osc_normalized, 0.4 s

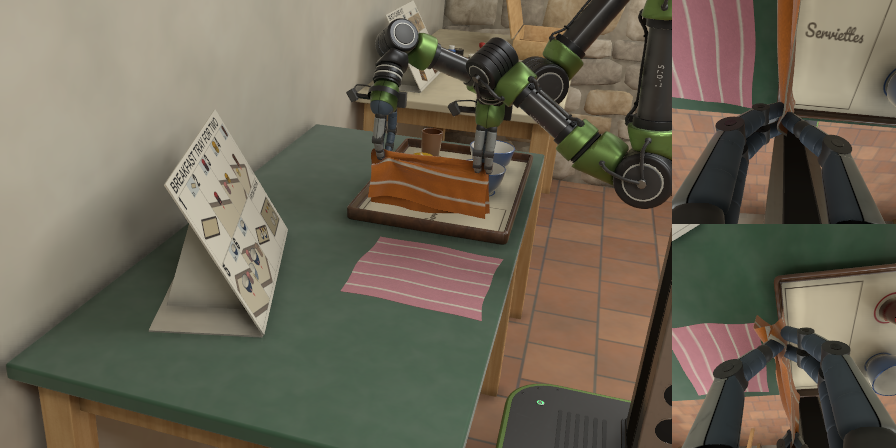R 568 93 168, 0 0 -100, 0 -100 0, 0, tips 0 -8 146, 12 5 147, -12 4 147. L 348 95 169, 0 1 -100, 0 -100 -1, 0, tips 0 6 146, 12 -6 147, -12 -5 147. Base. Camera 182 1618 696, 28 -87 -41, -95 -32 4

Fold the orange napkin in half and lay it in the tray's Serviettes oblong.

[0.000, 0.000, 0.000, 0.000, 0.000, 0.000, 1.00, 0.000, 0.000, 0.000, 0.000, 0.000, 0.000, 0.000, 0.000, 0.000, 0.000, 0.000, 0.000, 0.000, 0.000, 0.000, 1.00, 0.000, 0.000, 0.000, 0.000, 0.000, 0.000, 0.000, 0.000, 0.000, 0.018, -0.185, -0.004]
